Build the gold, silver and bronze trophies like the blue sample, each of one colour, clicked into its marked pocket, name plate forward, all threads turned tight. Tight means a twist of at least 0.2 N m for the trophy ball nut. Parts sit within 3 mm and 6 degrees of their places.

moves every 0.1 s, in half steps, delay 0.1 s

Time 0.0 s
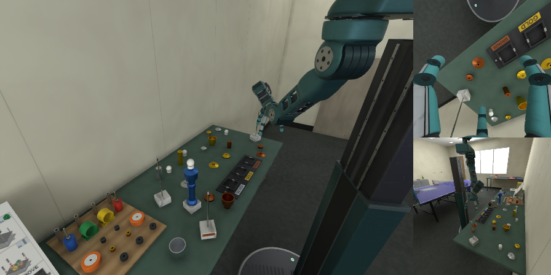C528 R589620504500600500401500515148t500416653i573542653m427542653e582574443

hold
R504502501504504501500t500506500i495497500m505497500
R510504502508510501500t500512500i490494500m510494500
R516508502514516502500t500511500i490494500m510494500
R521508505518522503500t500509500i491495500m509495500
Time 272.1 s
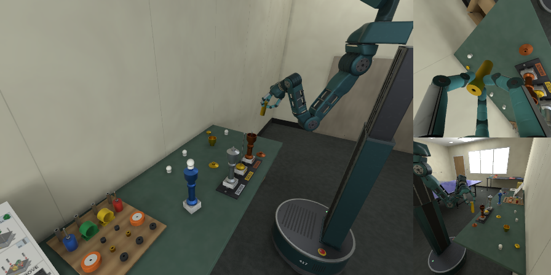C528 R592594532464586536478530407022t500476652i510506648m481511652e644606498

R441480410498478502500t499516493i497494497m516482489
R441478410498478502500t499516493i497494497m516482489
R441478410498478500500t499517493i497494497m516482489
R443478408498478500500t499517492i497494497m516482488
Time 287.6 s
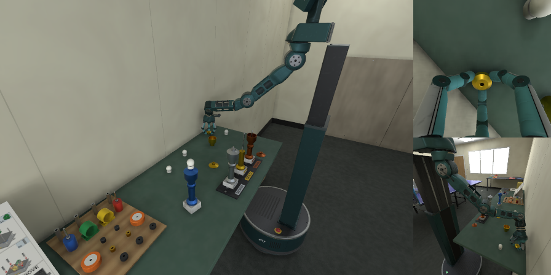C528 R507667589500600500498500400032t500476652i520512651m479512652e568592555

R500492498500498500500i491495496
R501480496
R502472484500492498500
R503466466501484496500
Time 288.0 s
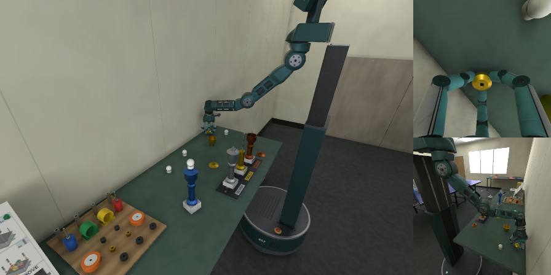C528 R507665588500600500499500400032t500476652i520512651m479512651e569593554

R505458444501474496500
R503450426501468496500
R505448414501464496500t500510496i490494496m512493495
R506448408501462496500t500511495i488493494m514492493
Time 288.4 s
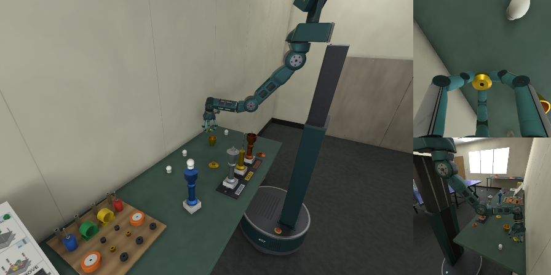C528 R507657578502600501515501401032t500476652i520512651m479512651e574598548

R511452405499462496500t500513494i486492493m516491492
R513456403498464498500t500514494i485491493
R515464401498464498500m516490492
R518472398498462498500
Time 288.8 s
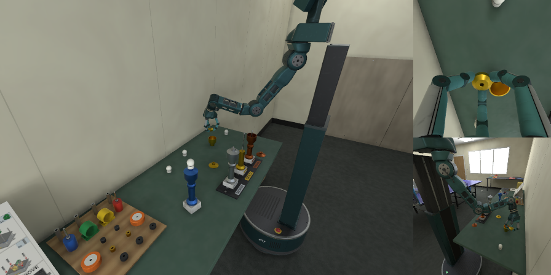C528 R509647558504600502541500409031t500476652i520512651m479512651e579602540

R522476396498462498500
R524478394498462500500
R526478395498464500500
R526478395498464500500
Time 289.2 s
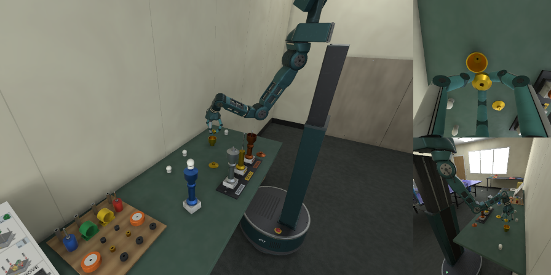C528 R514641536504600503565500424031t500476652i520512651m479512651e584605532

R528478397496464499500t500511496i488494495m514492494
R528478395496464499500t500509496i491495496m511493495
R528476395496462501500t500510496i489494495m513492494
R528474397498462502500t500509496i491495496m511493495
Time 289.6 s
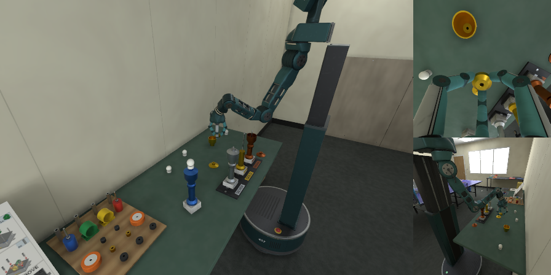C528 R520636514503600502582499443032t500476652i520512651m479512651e588606525

R532476398498462502500t500510496i490495496m512493495
R532476396496462501500t500509496i491495496m511493495
R531476402496464499500m511493495
R529476407498466502500t500510496i490495496m512493495
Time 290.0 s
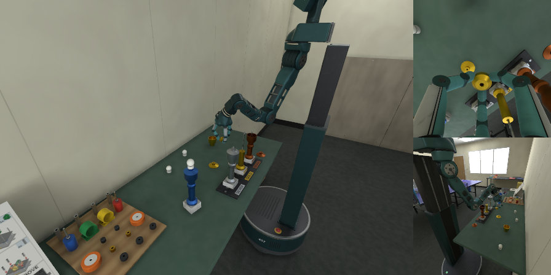C528 R526631492501600502595500469032t500476652i520512651m479512652e591605517

R524480421498472502500t500509496i491495496m511493495
R519486440498478500500m511493495
R512490463498486500500m511493495
hold
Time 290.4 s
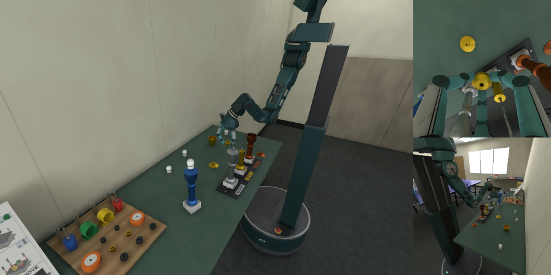C528 R531627475500600501599500489032t500476651i520512651m479512652e591603511

R502500498
R500500502498500500500
hold
hold
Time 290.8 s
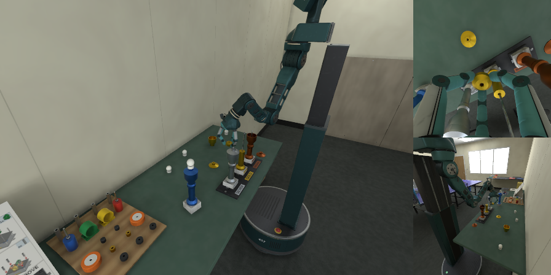C528 R532627473500600500600500492032t500476651i520512651m479512652e592603510

R500496500
R500486500e500486500
R500470500e502468500
R500454500e500456500
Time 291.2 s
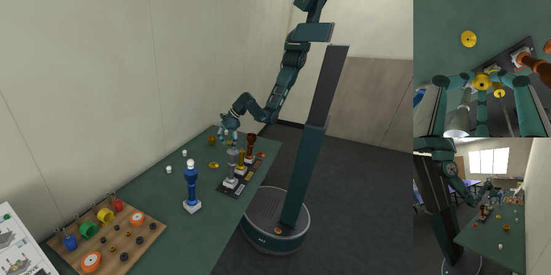C528 R532625473500600500600500492032t500476651i520512651m479512652e591602510

R502446500e496454497
R500446500e497456495
R500456500e498458498
R500460500e502460500
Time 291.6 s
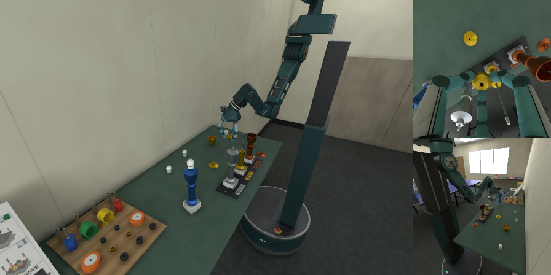C528 R532615473500600500600500492032t500476651i520512651m479512652e591593509

R500460500e502458500
R500458500e500458500
R500458500e500458500
R500464500e502460502
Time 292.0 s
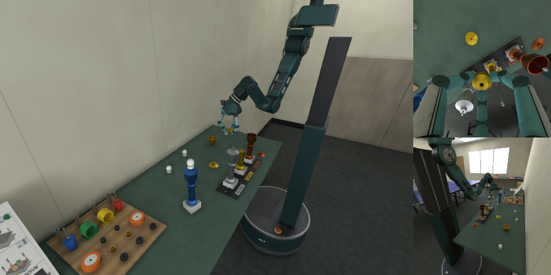C528 R532606473500600500600500492032t500476651i520512651m479512652e591584509

R500476500e505464505
hold
hold
R500500502
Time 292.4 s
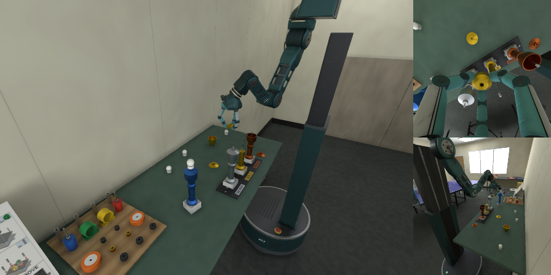C528 R532601473500600500600500492032t500476651i520512651m479512652e592577510

hold
hold
R513490492500498500500
R529482482500494500500
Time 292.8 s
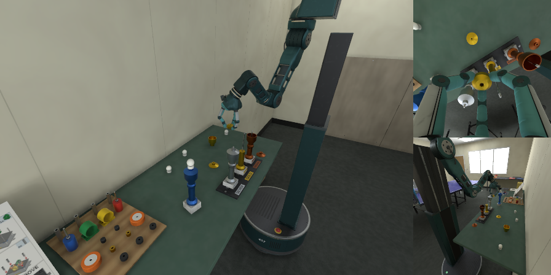C528 R532601474500600500600500492032t500476651i520512651m479512652e592577510

R545474473500488500500
R556472468500484500500
R562476465500484500500
R560484465500484500500
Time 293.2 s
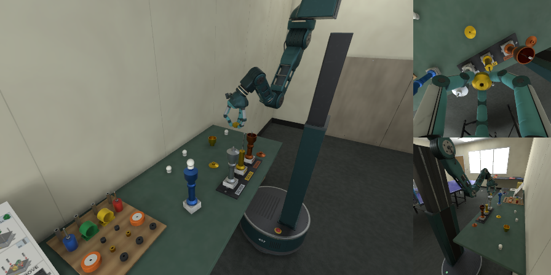C528 R540596468500600500600500499032t500476651i520512651m479512652e594577508

R547496473500484500500
R533508483500486498500
R517516493
R505518497
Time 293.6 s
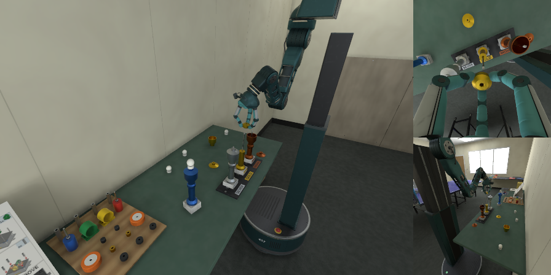C528 R551596462500600500599500511032t500476651i520512651m479512652e600579506

R500512500500500500500
R500506500
R500502500
Rt500509497m510493495
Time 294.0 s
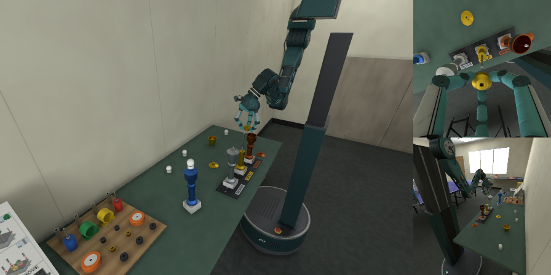C528 R551598462500600500599500511032t500476651i520512651m479512652e600579507

Rm510493495
Rm510493495
Rm510493495
Rm510493495
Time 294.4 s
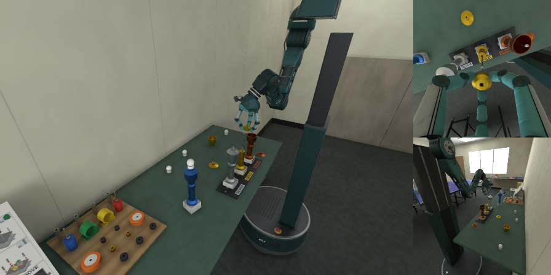C528 R551598462500600500599500511032t500476652i520512651m479512651e600579507

R500500502m510493495
R492508511m510493495
R487518518m510492495
R489522517m510492495
R495522509m510492495
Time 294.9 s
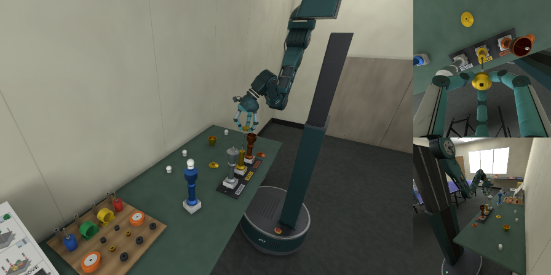C528 R550600464500600500599500511032t500476652i520512651m479512651e600580509

R498520502m510492495
R500522500m510492495
R502532500m510492495
R502546500m510492495
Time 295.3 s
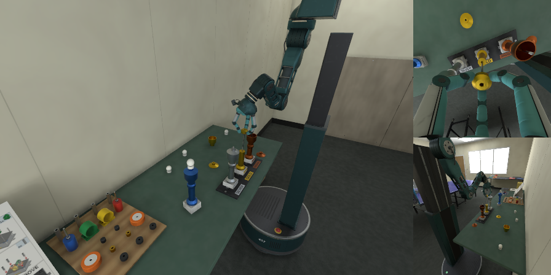C528 R549605465500600500599500511032t500476652i520512651m479512651e602581511

R500564500m510492495
R500578500m510492495
R500578500t500510496i490495496m511492495
R500570500t500512495i488494494m513491494
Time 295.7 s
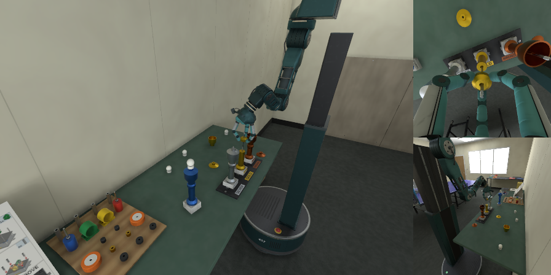C528 R549617465500600500599500511032t500476652i520512651m479512651e605583515

R500554500t500513494i486493493m515490492
R502536500t500514494i485492493m516489492
R500516500t500509497i491496497m510492496
Rm510492496
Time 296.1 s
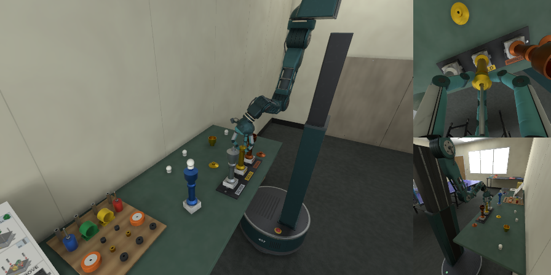C528 R549629465500600500599500511031t500476651i520512651m479512651e607585518

R500500502i491496496m510492495
Ri490495496m510492495
R500500500t500507497i493497497m508494496
Rt500502499i498499499m503498499
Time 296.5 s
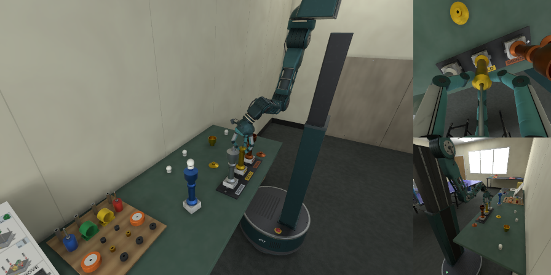C528 R549630465500600500599500511032t500475652i521512651m478512652e607585518

Rt500499500i501500500m499500500
Rt500499500i501501500m499501500
Rt500498500i502501500m498501500
Rt500498500i502501500m498501500
Rt500494500i505503500m495503500
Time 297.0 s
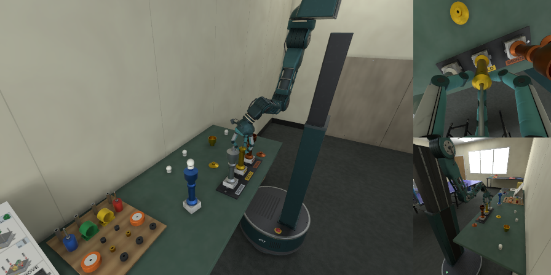C528 R549630465500600500599500511036t500473652i522513651m477514652e607585518

Rt500489500i510506500m491505500
Rt500487500i512507501m489507500
Rt500490500
hold
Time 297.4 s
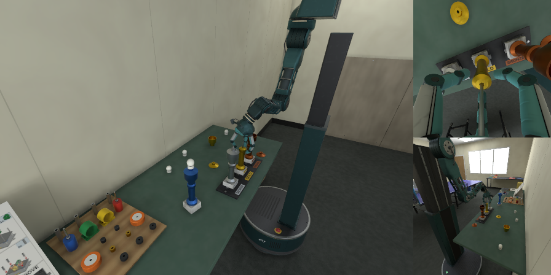C528 R549630465500600500599500511056t500463652i531518652m469518652e607585518

Ri503502500
R500496500
R500478500
R500454500
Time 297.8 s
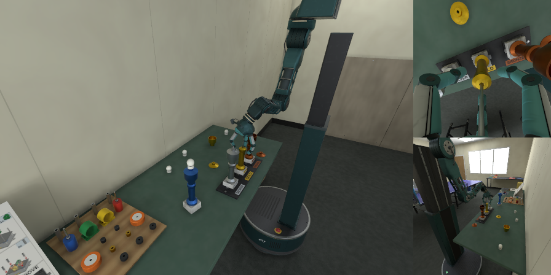C528 R549630465500600500599500511068t500458652i537521652m464521652e607585518

R500428500
R500412500
R500406500
R500410500
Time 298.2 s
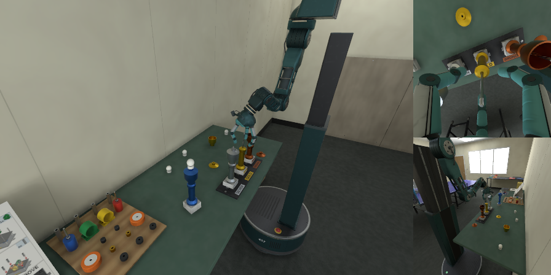C528 R549616465500600500599500511068t500458652i537521652m464521652e605583515

R498428502
R495448507500504500500
R487460520498512498500
R478466537496520497500
